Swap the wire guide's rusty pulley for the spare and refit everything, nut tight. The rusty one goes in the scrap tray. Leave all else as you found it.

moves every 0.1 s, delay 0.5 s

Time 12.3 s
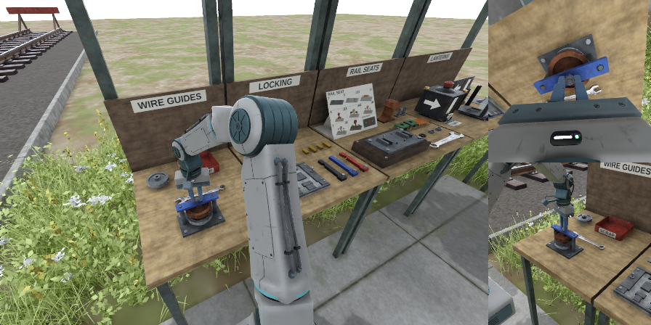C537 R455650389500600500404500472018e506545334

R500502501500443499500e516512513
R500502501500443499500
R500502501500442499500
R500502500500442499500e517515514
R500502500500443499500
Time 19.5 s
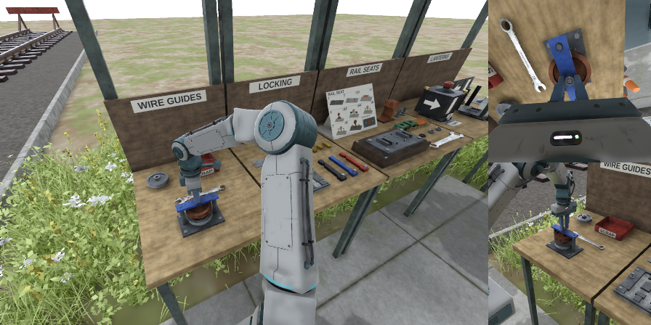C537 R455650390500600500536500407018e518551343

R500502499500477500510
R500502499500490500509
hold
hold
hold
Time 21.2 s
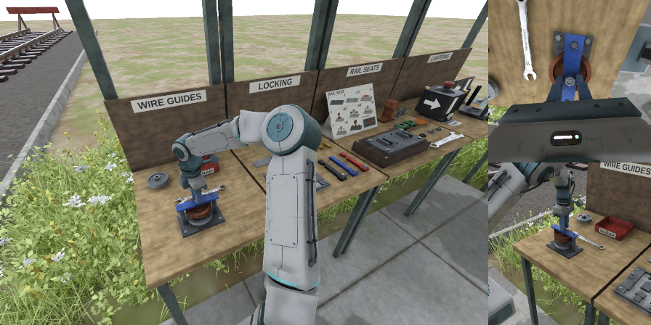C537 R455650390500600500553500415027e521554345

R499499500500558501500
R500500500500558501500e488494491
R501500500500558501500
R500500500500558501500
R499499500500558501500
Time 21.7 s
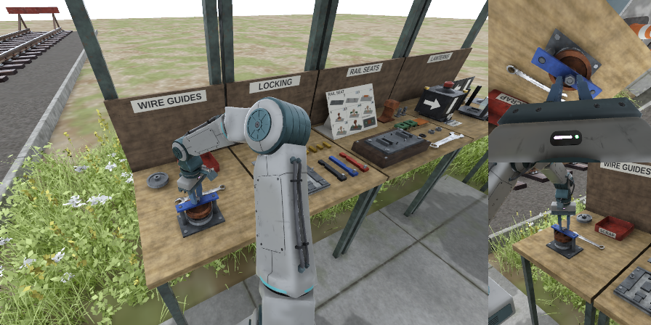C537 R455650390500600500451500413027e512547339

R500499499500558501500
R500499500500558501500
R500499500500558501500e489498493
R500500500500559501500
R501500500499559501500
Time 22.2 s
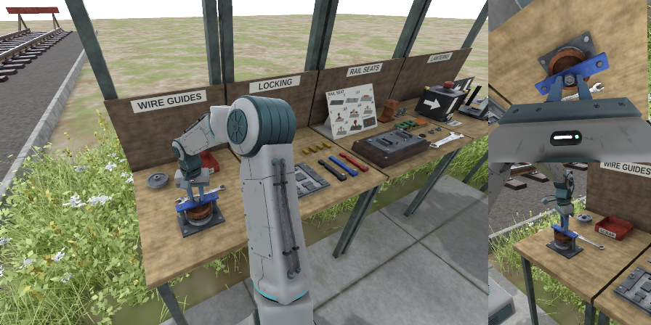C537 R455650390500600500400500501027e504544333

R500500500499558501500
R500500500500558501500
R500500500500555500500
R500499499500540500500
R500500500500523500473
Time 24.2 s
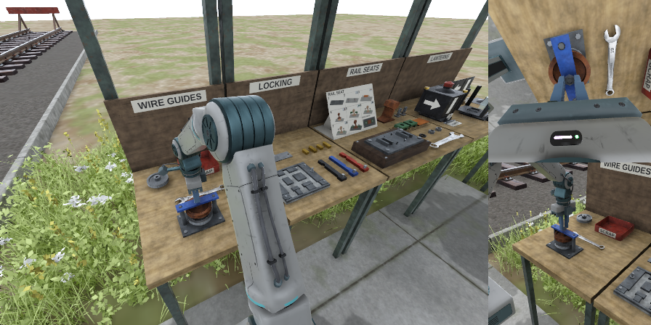C537 R455650390500600500457500590018e496542328

R499502501500439499500e516507512
R499502501500440499500
R499502501500440499500
R499502501501440499500e517509512
R498502501501440499500
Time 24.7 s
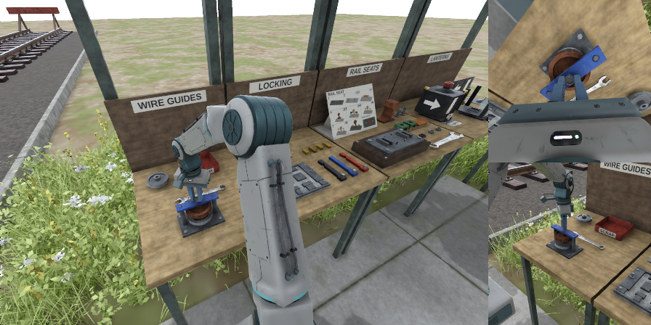C537 R455650389500600500400500503018e504544333

R498502500500440499500
R498503500500440500500
R498503500500440500500e518514514
R498503500500439499500
R498503499500439499500
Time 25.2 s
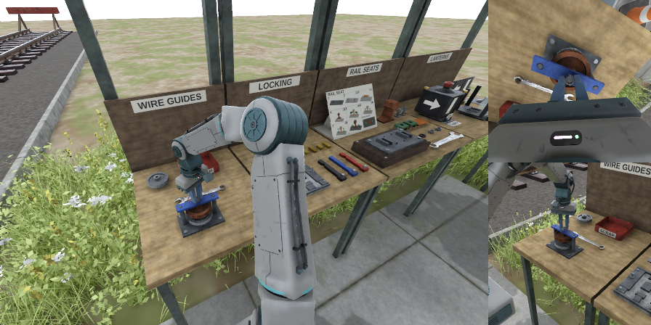C537 R455649390500600500452500412018e513547339

R498503499500443499500e516517514
R499502499499459500500
R499501499499477500500
R499500499500490500500
hold
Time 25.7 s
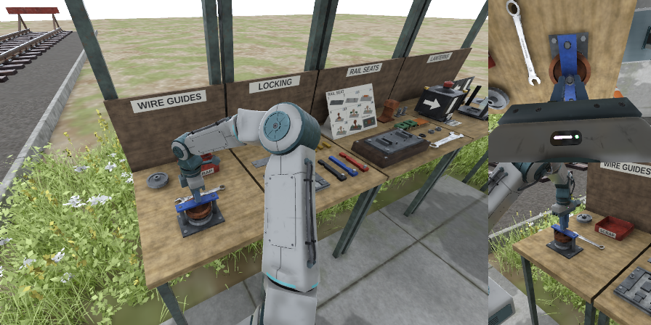C537 R455649390500600500557500418018e521554345

hold
R501489497499501500500
R504480495499502500500
R513481490500504500500
R522492486500507500500
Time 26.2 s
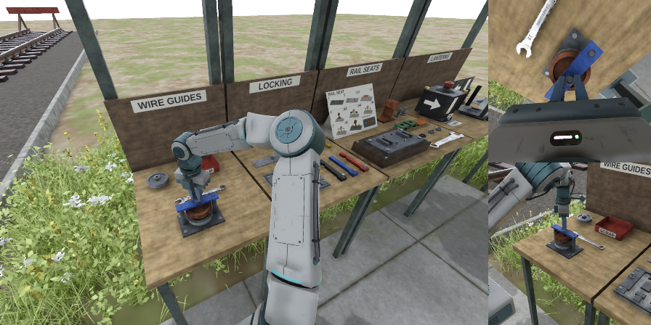C537 R455649390500600500595500468018e527559349

R530508483500510500500
R535522480499512500500
R538533478499512500500
R537539478500511500500e517497491
R533544480500510500500e512502498
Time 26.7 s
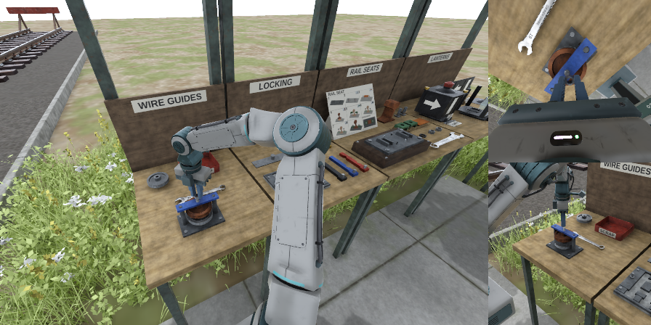C537 R457643388500600500594500466018e529555345

R527546484500509500500e506506505
R519543489500506500500e501510510
R512537493500504500500
R506528496
R502518498500501500513
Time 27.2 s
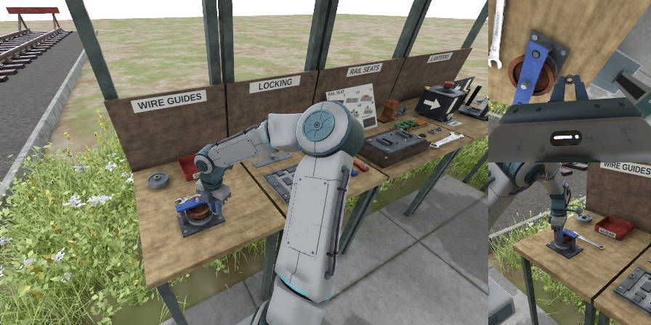C537 R475655377500600500585500448018e538550337

R500508500
hold
R500501501
hold
hold
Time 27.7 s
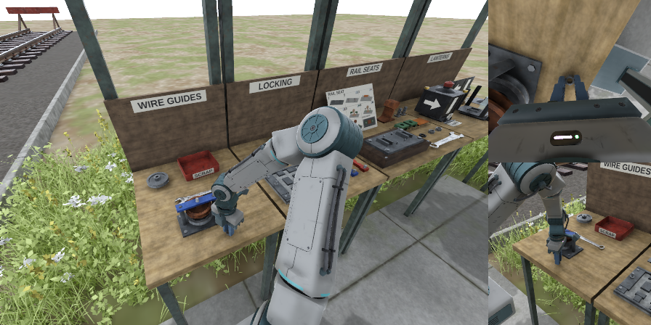C537 R484676371500600500579500439018e539554342

hold
R499488500
R498475500
R495463502500502500500
R491457505500504500500e502484481
R484455509500507500500e497486484
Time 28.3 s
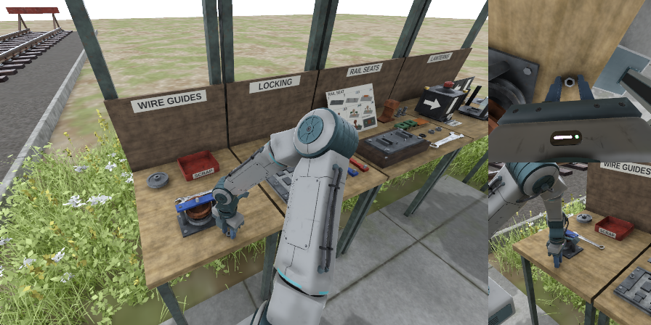C537 R484678371499600500579500439031e539555343

R478457513500510500515e491490490
R471462518500513500500
R465467521500515500500
R461472523500516500500
R460478523500517500500
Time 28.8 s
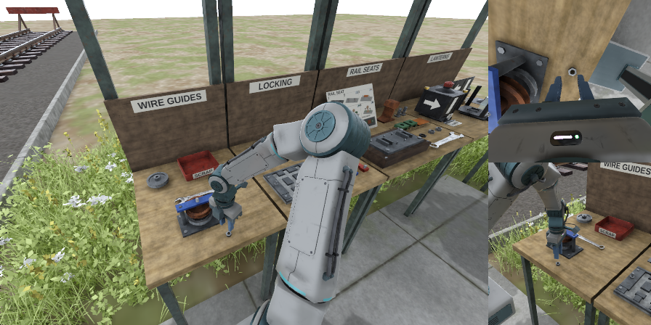C537 R482664373500600500577501437031e540549336

R466488520500515501500
R474497516500512501500
R485503510500507500500
R493506504
R498505501
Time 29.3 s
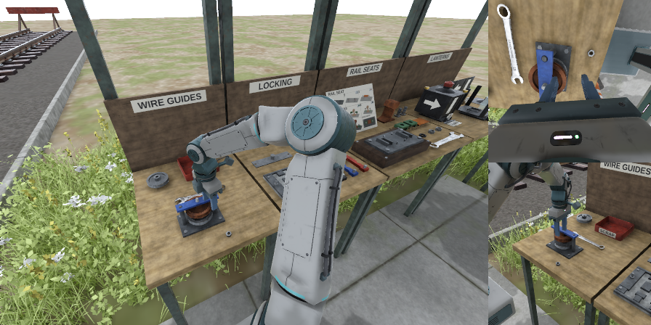C537 R466645382500600500560500420046e530546336

hold
hold
hold
hold
R501512500
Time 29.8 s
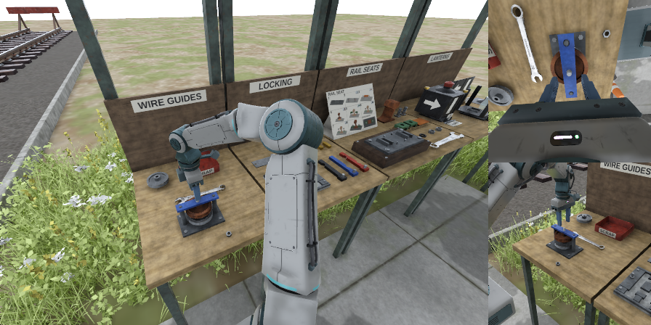C537 R455643389500600500545499411046e521550342

R501524500
R501525501
R500519500500501500500
R500510500
hold
hold
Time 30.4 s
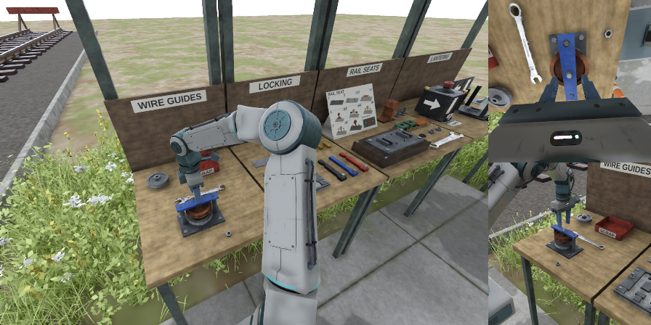C537 R455647389500600500545500411046e520551343

R500499500500500500460
R500500500500500500460
R500500500500500500460
hold
hold
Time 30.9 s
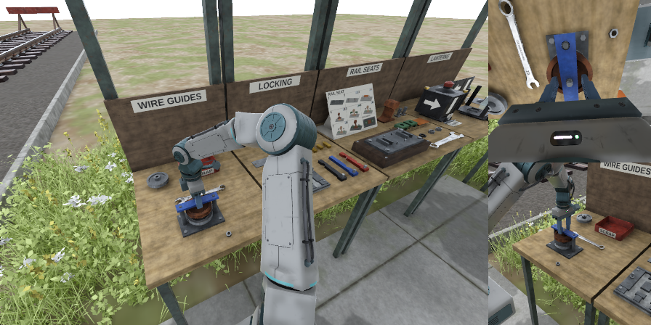C537 R455654389500600500544500410046e519554346

hold
R500488500e505497497
R500475499
R500464496
R499463492
R498476483
R499494474
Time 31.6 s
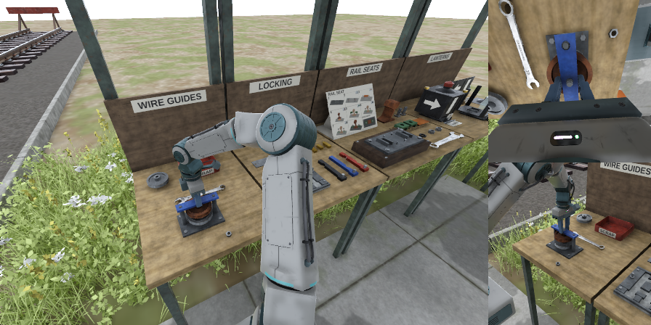C537 R455653389500600499544499410032e520554346

R497514464
R497527458
R497536457e495497497
R497540460
R497545466500499501500
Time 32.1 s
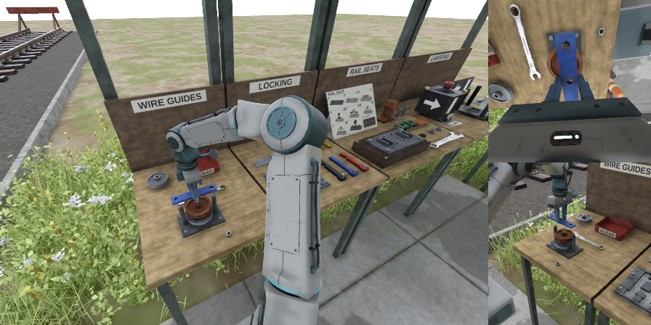C537 R454639384500600500544500410032e521548338

R497548472
R498545482
R499539492
R500528498
R501518500500500500514
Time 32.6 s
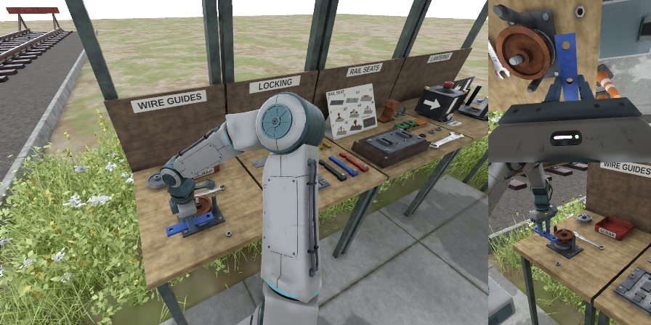C537 R453656363500600500544500410032e518545335

R501508500
hold
R500500500
hold
hold
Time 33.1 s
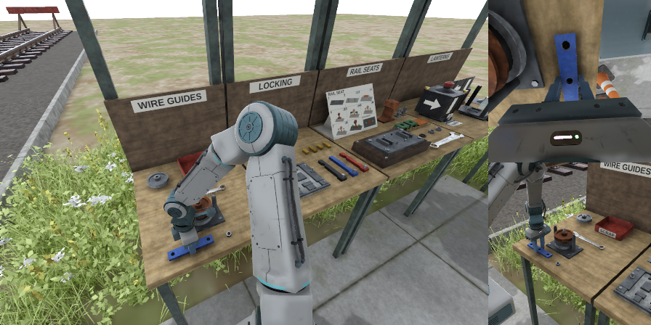C537 R452677357500600500545500411037e509551342

R501489501500499499500
R501476502501498498500
R503464505504492494500e508485483
R504459509506485490500
R505462515510479486500
R506468519513475484500
R505475521516472484500
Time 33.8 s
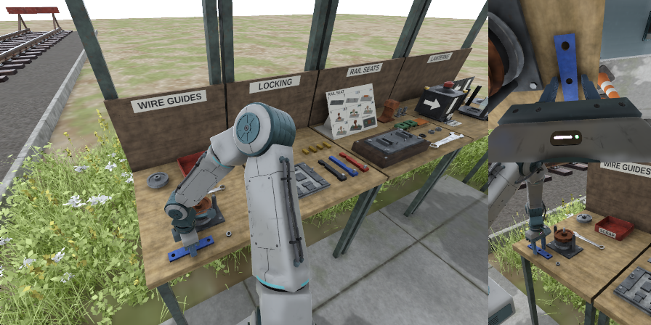C537 R452677357500600500545500411046e509551343

R505480523518471485500
R504485523520471487500
R502487522520472490500
R501489521521473492500e497492486
R501490521521473494500e500495491
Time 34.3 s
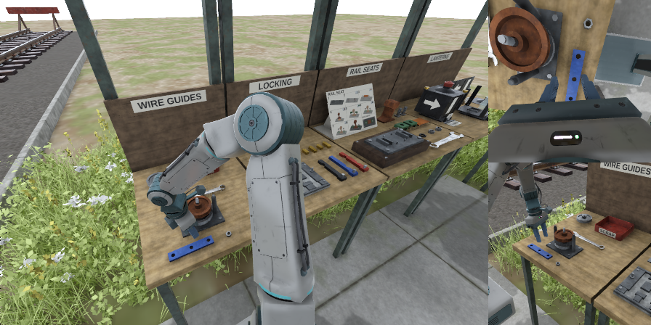C537 R454658363517597517570501428046e508543333

R499492519520475497500e503497495
R499493516517478499500
R498494511514483500500
R498495508510488500500
R499498504505493500500
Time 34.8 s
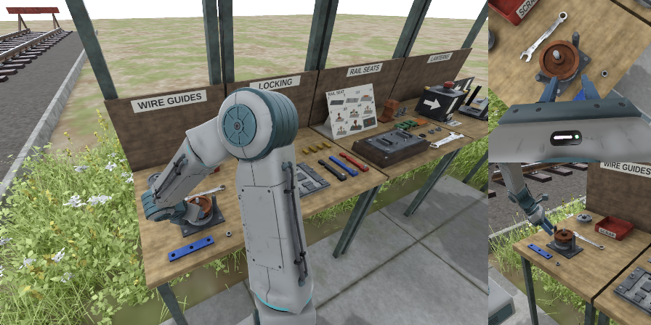C537 R456650375516579559596500473046e504538323

R500499502
hold
R499500500
hold
hold
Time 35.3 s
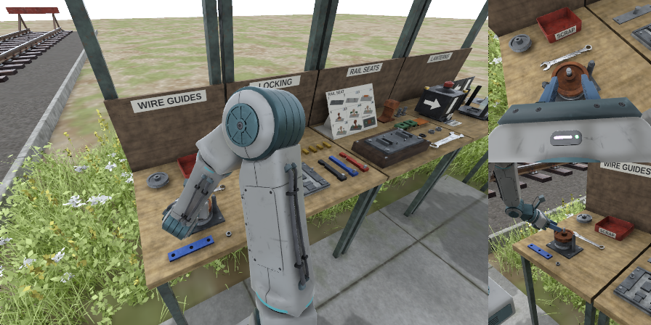C537 R456646383493559580600500508046e506537322

hold
R500508505
R499517510
R498522514
R498520514
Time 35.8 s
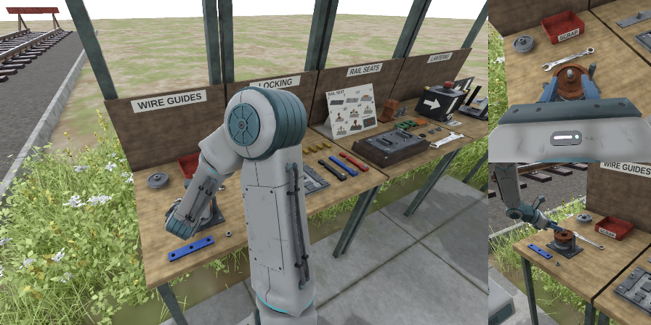C537 R456646383491558581599500511046e506537323

R499515512
R499510509
R500505504
hold
R500500500501500500460
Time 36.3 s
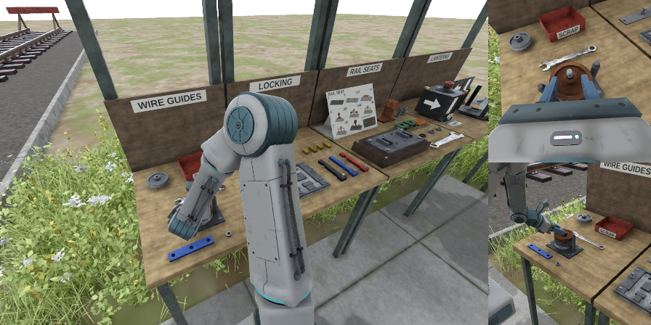C537 R455653387491558581599500511046e505542330

R500500500501500500460
R500500500500500500460
hold
hold
hold
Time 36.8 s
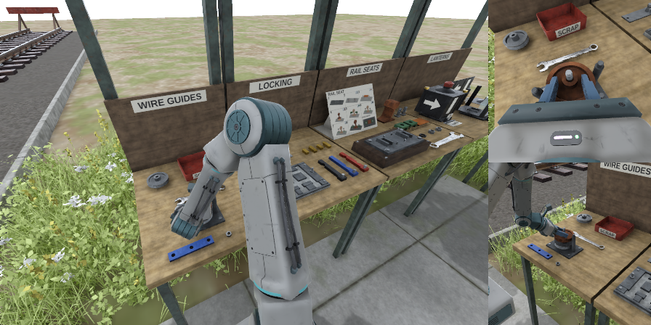C537 R455657390491558581599500511046e504546337

R500487500
R500471499
R500452499
R500443499
R499445502
R499454507e507483462
R496468523e505496490
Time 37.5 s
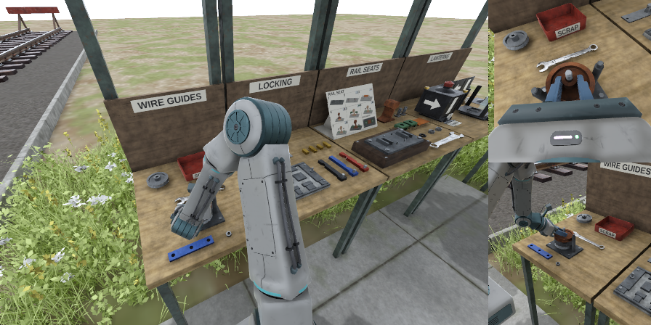C537 R455656390491559581599500511029e505545335

R493479540501501500500e502505514
R490489552e499514532
R489495558e498520541
R489500560501501501500
R489503560
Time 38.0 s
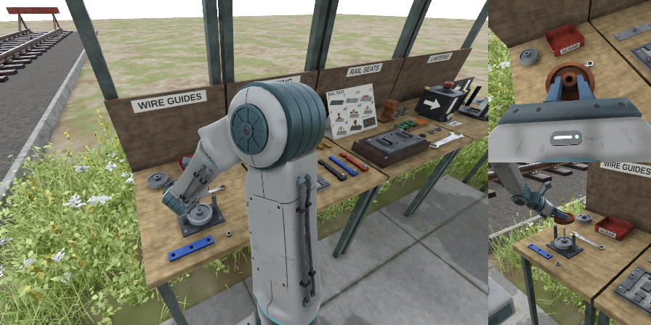C537 R455631392491559581599500511029e509531310

R488505559501501500500
R488506559501501500500
R489507560501501500500
R489508559501501500500e489540539
R488510558501501500500
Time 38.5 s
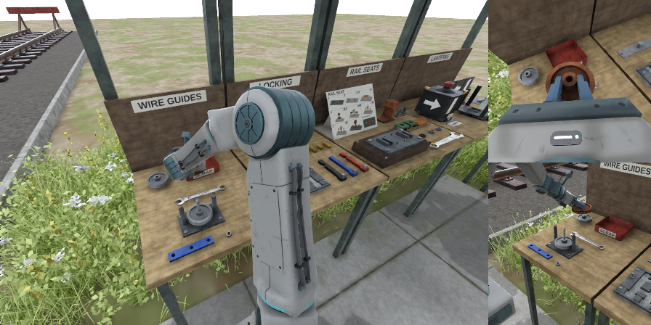C537 R449626418492558581600500509029e509539326

R489512556
R490515548501501500500
R493519536
R496527520
R498534507e494523511
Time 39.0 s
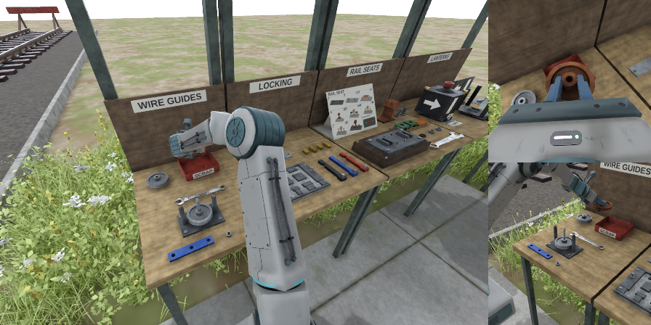C537 R444631450494559581600500507029e503556347

R498535500
R499531499
R500517499
hold
hold
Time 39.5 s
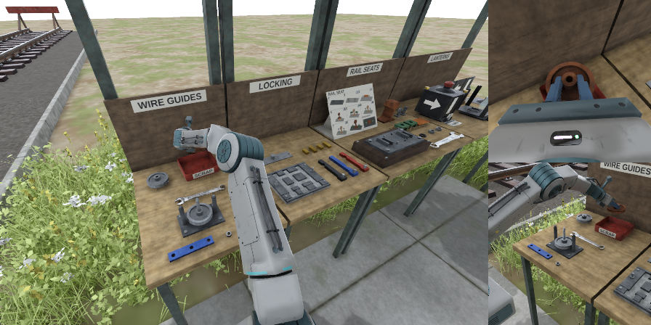C537 R440642472496559581600500505029e496578360

R500497499
hold
hold
hold
hold
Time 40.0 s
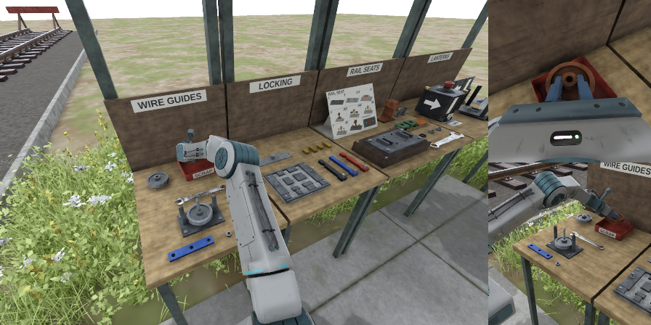C537 R439655473495558581600500506029e494584363

hold
R501497499
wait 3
R501508496501497500500
R502519493501495500500
R503526492500495500500
R501526493500495500500
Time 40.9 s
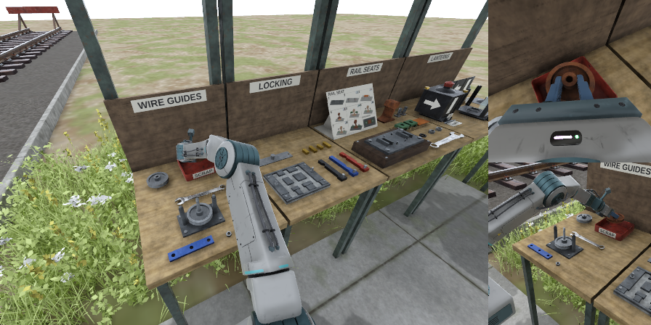C537 R439655473496558581600500506029e494584363

R501521495e505509505
R501515498500499500518
R500507500
hold
hold
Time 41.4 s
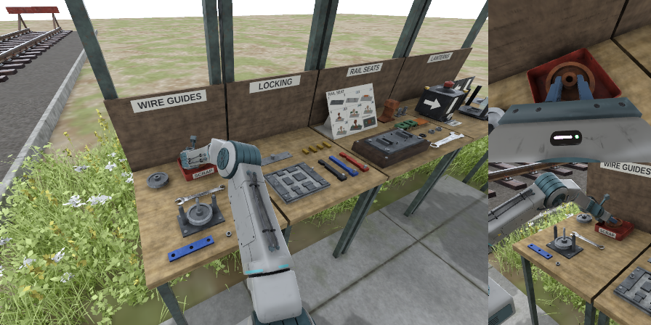C537 R440663470490558581599500512029e495585363

hold
hold
hold
hold
hold
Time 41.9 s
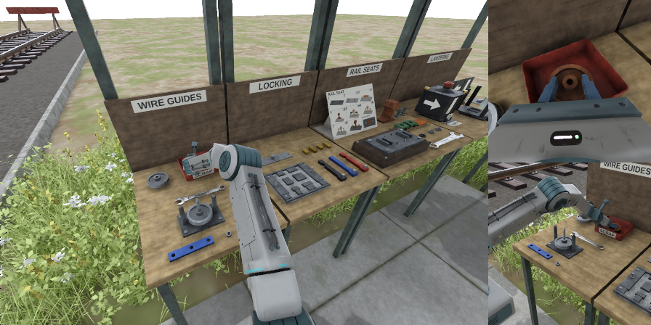C537 R440669470489558581599500514047e496588365

R500501500
hold
hold
hold
R501489500
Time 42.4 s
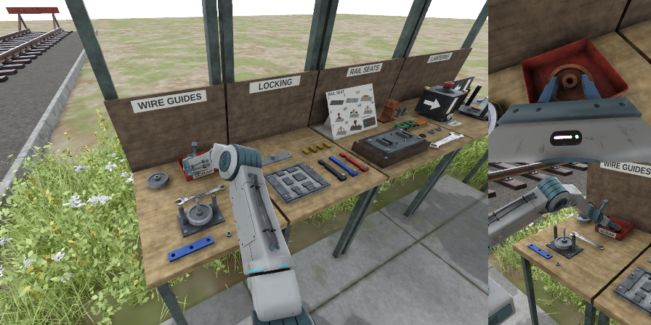C537 R440669470489558581599500514047e496588365

R500479499
R495474495500499500500
R487478490
R475484482500498500500
R465490474500498500500e487490492
R459496469500497500500e484494492
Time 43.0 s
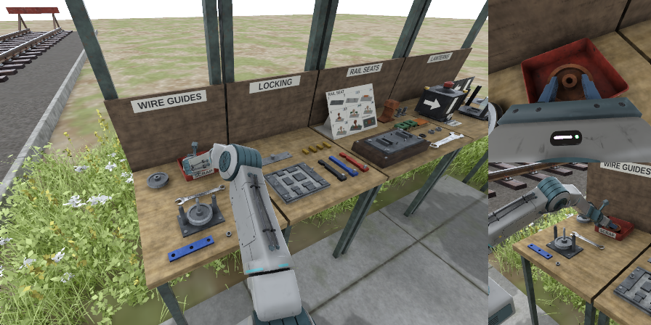C537 R440668470489558580599500514047e496588365

R457501467500497500500e480497492
R456504466500497500500e478499492
R455505467500497500500e476502493
R457507468500497500500e476504493
R460507470e477505492
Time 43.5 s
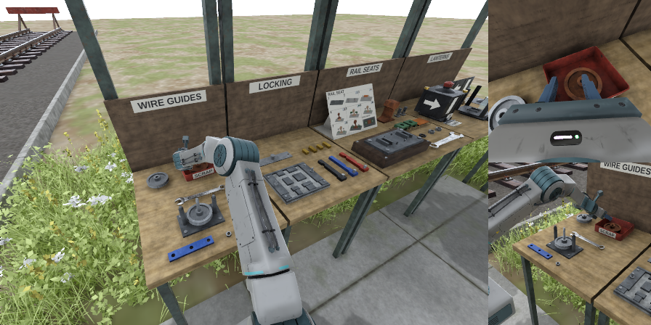C537 R431658463487558580599500516047e493580361

R467505475500498500500e481505494
R476504482
R488502491
R495501496
hold
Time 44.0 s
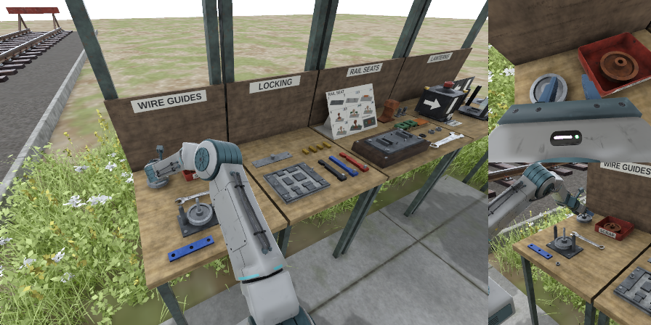C537 R408660445482558579598500522047e481580357

hold
hold
R499506507
R498513513
R496518516
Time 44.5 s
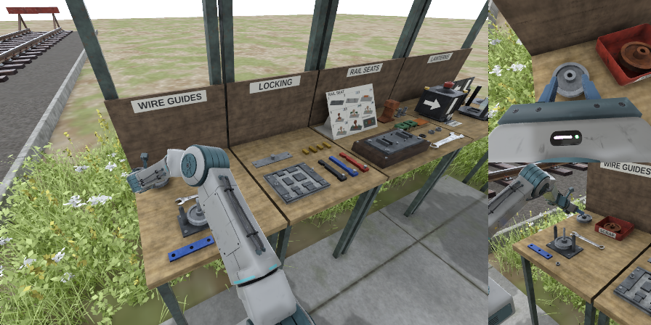C537 R397662437481558579597500523047e475582355

R496517515
R497514512
R498510509
R499505505
hold
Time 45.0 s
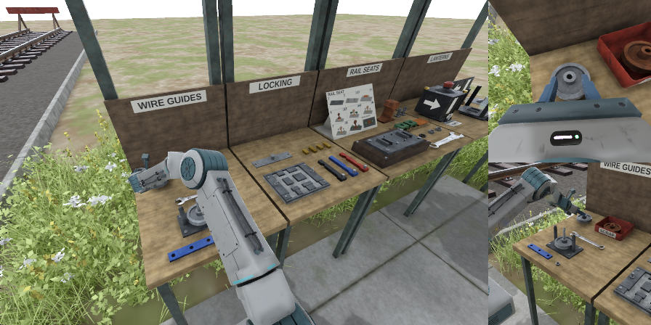C537 R396666441481558579597500523047e474585356

hold
R500499499500499500460
R500499500500499500460
R501499500500500500460
hold
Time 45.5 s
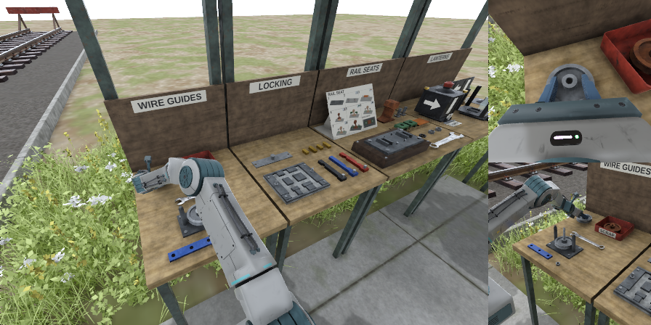C537 R395671446481558579597500523047e471593357

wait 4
R500499500
hold
hold
R502486499
R504473497e509482498
R511458491501501501500e516468495
R519454483e521456490
R527455475501502500500e525450486
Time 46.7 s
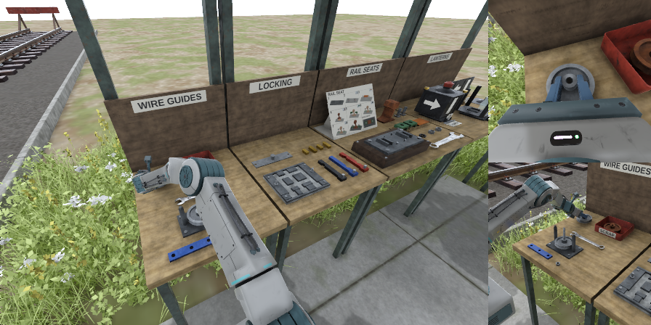C537 R395671445481558579597500524029e471593357

R533461469
R538469466500502500500
R540475464500503500500
R542480462500503500500
R542483461501503500500e526464473
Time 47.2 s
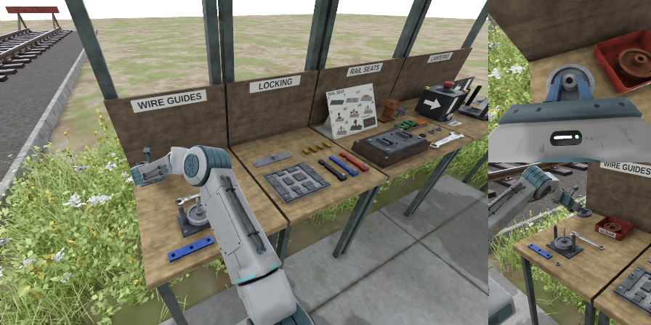C537 R399657442481558579597500523029e477580355

R543485461501503500500
R544487461500503500500
R544489461500503500500
R544491461500503500500
R542494462501503500500
